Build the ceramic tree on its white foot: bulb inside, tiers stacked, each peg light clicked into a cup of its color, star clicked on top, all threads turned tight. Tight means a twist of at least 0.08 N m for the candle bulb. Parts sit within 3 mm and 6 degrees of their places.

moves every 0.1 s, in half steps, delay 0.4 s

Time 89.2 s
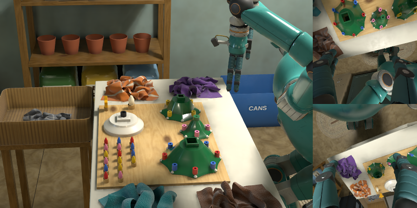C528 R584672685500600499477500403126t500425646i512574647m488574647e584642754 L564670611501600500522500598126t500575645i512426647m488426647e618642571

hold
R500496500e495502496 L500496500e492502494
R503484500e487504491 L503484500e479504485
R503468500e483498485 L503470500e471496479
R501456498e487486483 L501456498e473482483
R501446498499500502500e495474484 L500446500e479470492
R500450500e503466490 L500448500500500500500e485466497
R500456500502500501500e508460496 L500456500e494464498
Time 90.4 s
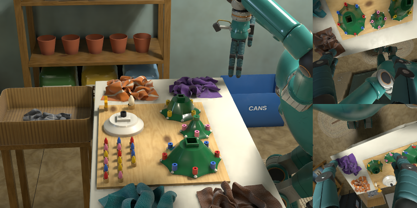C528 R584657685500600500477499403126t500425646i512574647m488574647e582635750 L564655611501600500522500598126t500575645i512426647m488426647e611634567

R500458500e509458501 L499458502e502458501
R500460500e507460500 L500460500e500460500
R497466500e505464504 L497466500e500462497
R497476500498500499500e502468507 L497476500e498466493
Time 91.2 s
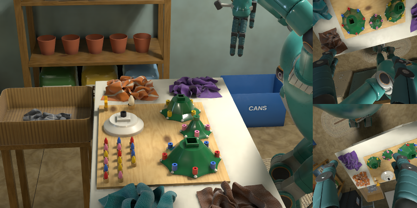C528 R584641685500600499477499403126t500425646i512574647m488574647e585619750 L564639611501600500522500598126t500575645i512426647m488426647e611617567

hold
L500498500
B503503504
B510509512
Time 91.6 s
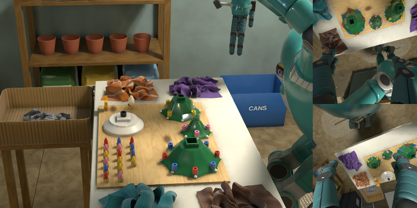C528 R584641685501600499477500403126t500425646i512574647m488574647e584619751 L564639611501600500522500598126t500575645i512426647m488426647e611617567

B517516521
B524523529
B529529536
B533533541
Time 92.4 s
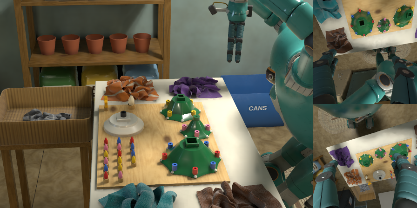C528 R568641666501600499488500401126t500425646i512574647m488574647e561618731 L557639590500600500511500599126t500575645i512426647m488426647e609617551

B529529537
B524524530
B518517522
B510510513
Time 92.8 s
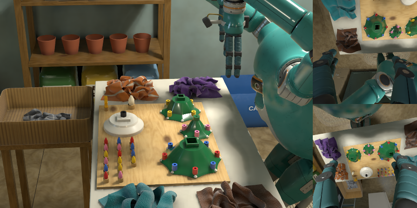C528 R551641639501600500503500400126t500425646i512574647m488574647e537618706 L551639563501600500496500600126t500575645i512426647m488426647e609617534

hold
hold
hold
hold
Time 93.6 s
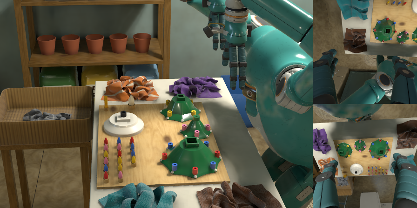C528 R547641629501600500509500400126t500425646i512574647m488574647e527618691 L551639552501600500490500600126t500575645i512426647m488426647e610617525

hold
R490500507500498500500t500501500i500499500m500499500 Lt500498500i500502500m500502500
R478500516500496500500t500510500i500490500m500490500e497500525 Lt500490500i500510500m500510500
R459500532500492500500t500512500i500488500m500488500e497496545 Lt500488500i500512500m500512500
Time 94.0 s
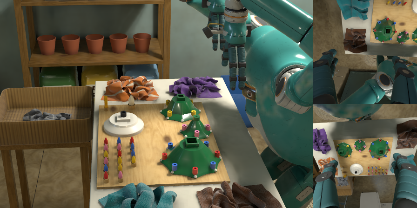C528 R546641629501600500509500400126t500425646i512574647m488574647e526618691 L550639552501600500490500600126t500575645i512426647m488426647e609617525

R441500546500488500500t500511500i500489500m500489500e496498559 Lt500489500i500511500m500511500
R426500557500484500500t500508499i500490499m500490499e498500568 Lt500492500i500511500m500511500
R421500561500480500500t500507500i500489500m500489500e501498570 Lt500493500i500511500m500511500
R420498563502480501500t500506500i500489500m500489500e506496566 Lt500494500i500511500m500511500
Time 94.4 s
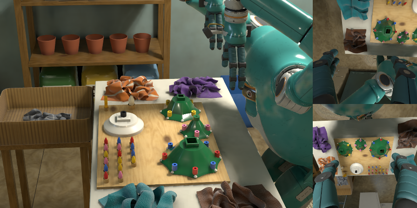C528 R542641632501600500512500401115t500433646i512565647m488565647e526618696 L550639552501600500490500600115t500567646i512434647m488434647e609617525

R420498563502480501500t500506500i500488500m500488500e510496561 Lt500494500i500511500m500511500
R417500563500478500500t500507500i500489500m500489500e512498555 Lt500494500i500511500m500511500
R417498563500478500500t500507500i500489500m500489500e512498548 Lt500493500i500511500m500511500
R420500563502478501500t500508500i500488500m500488500e513496539 Lt500492500i500511500m500511500
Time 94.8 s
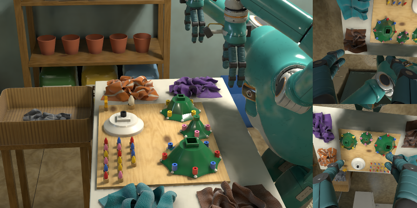C528 R526641645501600500525499403094t500442646i512553647m488553647e526618710 L550639552500600500490500600093t500557646i512447647m488447647e610617525

R421500561500476503500t500509500i500488500m500488500e512494531 Lt500491500i500512500m500512500
R418500562500476503500t500509500i500495500m500495500e510498524 Lt500491500i500512500m500512500
R418498562502476501500t500509500i500495500m500495500e507498515 Lt500491500i500512500m500512500
R418500564502476501500t500509500e505498511 Lt500491500i500506500m500506500
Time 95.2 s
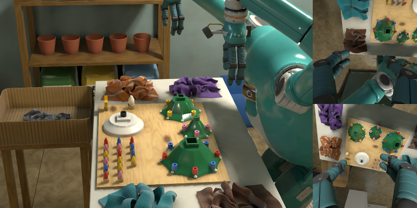C528 R508641659501600500540499408073t500450646i512540647m488540647e528618721 L550639552501600500490500600073t500550646i512459647m488459647e610617525

R422508559500474503500t500502499i500496499m500496499e501502508 Lt500489500i500506500m500506500
R432536552499474502500t500510498i500490498m500490498e492516514 Lt500488500
R448564541500476500500t500505500i500499500m500499500 Li500501500m500501500
R462586529502476501500t500508499i500495499m500495499 Lt500493498i500507498m500507498
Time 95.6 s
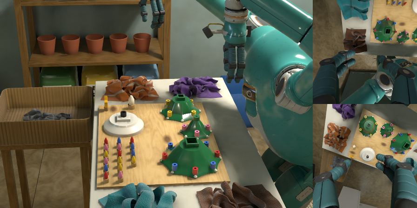C528 R489641674501600500557499418054t500462646i512533647m488533647e530617725 L550639552500600500490500600049t500538646i512472647m488472647e610617525

R474596518502476501500t500501501i500504501m500504501 Lt500496500i500501500m500501500
R483600513500476500500 Lt500494498i500505499m500505499
R489600509499476502500e494538532 Lt500490497i500507498m500507498
R492602507499478502500 Lt500499500i500499500m500499500
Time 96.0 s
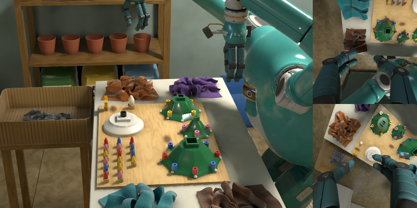C528 R479653682501600500570499428043t500468645i512528646m488528646e527624729 L550639552501600500490500600036t500528646i512475647m488475647e609617525

R495602506500480500500 Lt500502501
R495602504500480500500i500501500m500501500 Lt500505502
R495600504500480500500e494540518 Li500497501
R498602503498480499500e495534514
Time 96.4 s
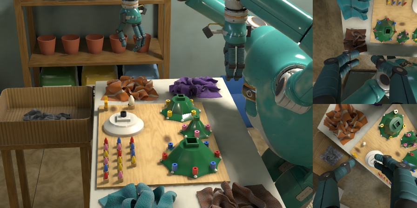C528 R476675684500600500581500441046t500468646i512531647m488531647e526633736 L550639552500600500490500600022t500520643i512481645m488481645e610617525

R499600502498482499500
R500594500500486500500
R500584500499490502500
R501562498499494502500
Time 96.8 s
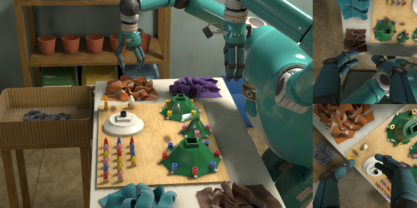C528 R475697685500600500589500454047t500468646i512531647m488531647e524642740 L550639552501600500490500600031t500525645i512476647m488477646e610617525

R500538500
R500516500
hold
hold
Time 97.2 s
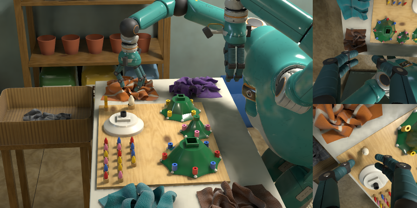C528 R475714685500600500592500461047t500468646i512531647m488531647e523649741 L550639552501600500490500600031t500525645i512476647m488477646e609617525

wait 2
R502510504t500505500i500495500m500495500
R504524508
R504536508t500505500i500495500m500495500
R502540504t500505500i500495500m500495500
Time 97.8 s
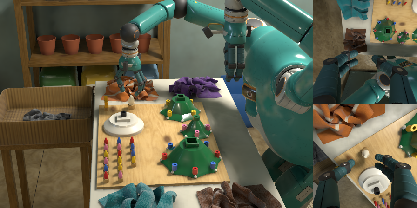C528 R475717685500600500592500461047t500468646i512531647m488531647e522650742 L550639552501600500490500600031t500525645i512476647m488477646e609617525

R502534501t500505500i500495500m500495500e497508498
R500524500t500505500i500495500m500495500
R500510500t500505500i500495500m500495500
R500504500t500505500i500495500m500495500
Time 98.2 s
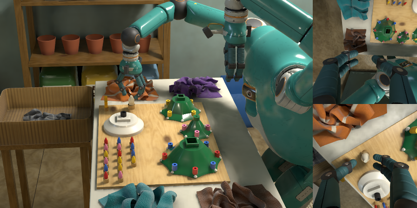C528 R475723687500600500592500461036t500473646i512526647m488526647e522653743 L550639552501600500490500600031t500525645i512476647m488477646e609617525

R500500500t500505500i500495500m500495500
Rt500505500i500495500m500495500
Rt500505500i500495500m500495500
Rt500505500i500495500m500495500
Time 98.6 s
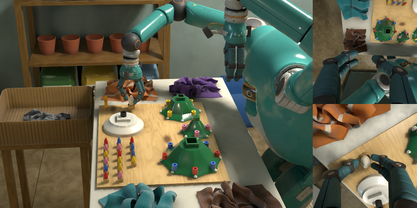C528 R475726687500600500592500461024t500479646i512520647m488520647e522654742 L550639552501600500490500600031t500525645i512476647m488477646e610617525

Rt500500499i500495500m500500499
R500498500t500504498i500498499m500497499
R500488500t500510496i500494497m500492497
R500476500500498500500t500516494i500491496m500488496
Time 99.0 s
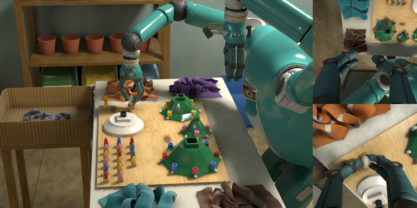C528 R475726687500600500592500461016t500483646i512516647m488517647e522654742 L550639552501600500490500600031t500525645i512476647m488477646e610617525

R500460497500490500500t500512496i500492497m500491497
R499448494501480498500m500491497
R498438489500472500500i500492497m500490497
R497438480500466500500
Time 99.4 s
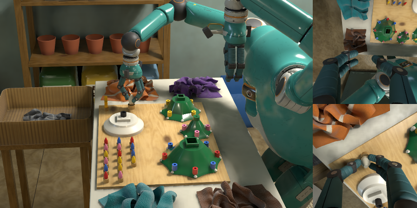C528 R475724687499600500592501462014t500484645i512515646m488516647e522653743 L550639552501600500490500600031t500525645i512476647m488477646e610617525

R494444468500462500500t500512495i500491497
R492456457501462498500e487480463
R492472450500462500500m500489496
R492484442500462500500t500513495
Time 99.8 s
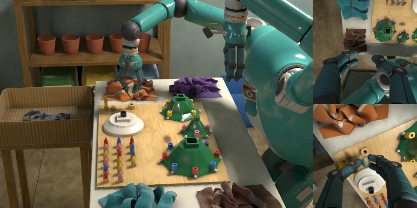C528 R475710683500600500599500483013t500485645i512515646m488516647e523649741 L550639552501600500490500600031t500525645i512476647m488477646e610617525

R492494440502464501500
R490498439502464501500t500513494i500490496
R490500436500462500500m500488495
R491500434500462500500t500514494
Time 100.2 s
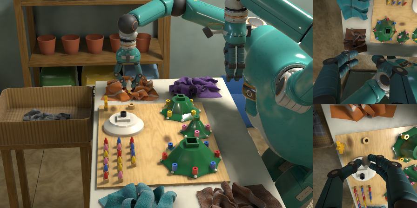C528 R473705674500600500600500508013t500485645i512514646m488516647e519646732 L550639552501600500490500600031t500525645i512476647m488477646e610617524

R491500434499466502500i500489496e488498439
R490500439499470502500
R493502452500480500500
R495506469500490500500t500515494m500487496
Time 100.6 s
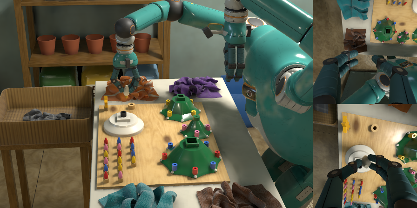C528 R471704660500600500593500536013t500485645i512514646m488516646e515648720 L550639552501600500490500600031t500525645i512476647m488477646e610617524

Rm500487495
R500502497
hold
hold
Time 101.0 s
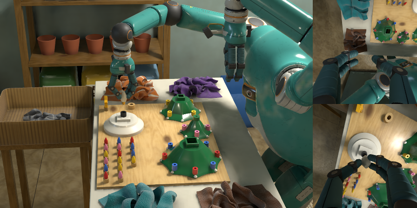C528 R470705649500600500587500550013t500485645i512514646m488516647e513648710 L550639552501600500490500600031t500525645i512476647m488477646e610617525

hold
R500510500
R503520500
R503524500
R500522500
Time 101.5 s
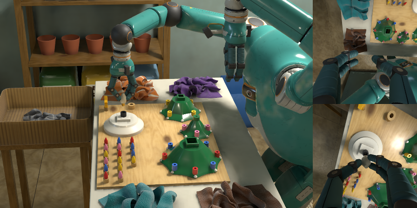C528 R470705649500600500587500550013t500485645i512514646m488516647e513649709 L550639552501600500490500600031t500525645i512476647m488477646e610617525

R500522500
R501518498
R501514498
R500512500
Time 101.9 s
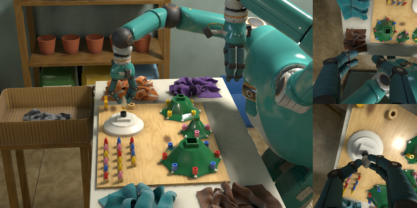C528 R470709649500600500587500550013t500485645i512514646m488516647e513651710 L550639552501600500490500600031t500525645i512476647m488477646e610617525

R500510500
R500508500500504500500
R501504498500522500500
R500504500500548500500e501492498
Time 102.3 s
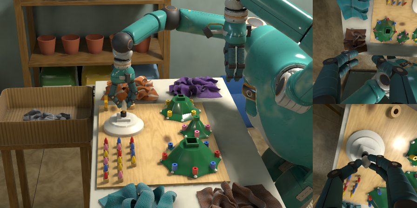C528 R470713649500600500587500550013t500485645i512514646m488516647e512653710 L550639552501600500490500600031t500525645i512476647m488477646e610617525

R500504500498576499500
R500504500498596499500
R502506501500606500500
R502506501500608500500e501488498
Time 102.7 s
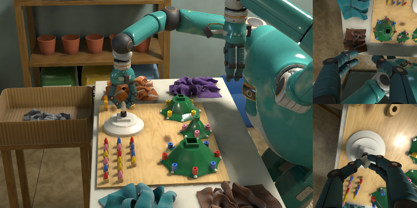C528 R470713649499600500594500534012t500485645i512514646m488515646e512652710 L550639552501600500490500600031t500525645i512476647m488477646e610617525

R500504500500608500500
R500504500500608500500
R500506503500608500500
R500506503500608500500e502490501
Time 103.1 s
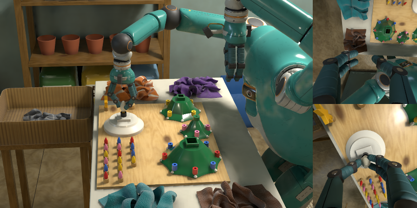C528 R470714649500600500593500463012t500485645i512514646m488515646e513651710 L551639552501600500490500600031t500525645i512476647m488477646e610617525

R500506503500608500500
R500506503500608500500
R500506503500608500500e503490500 Le502500501
R500506503500610500500
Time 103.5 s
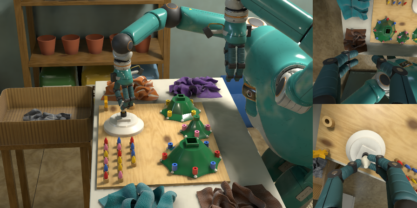C528 R470714650500600500540500408012t500485645i512514646m488515646e513649710 L551639552501600500490500600031t500525645i512476647m488477646e610617525

R500506503500610500500
R500506503500608500500e502488497
R500506503500608500500
R500506503500608500500
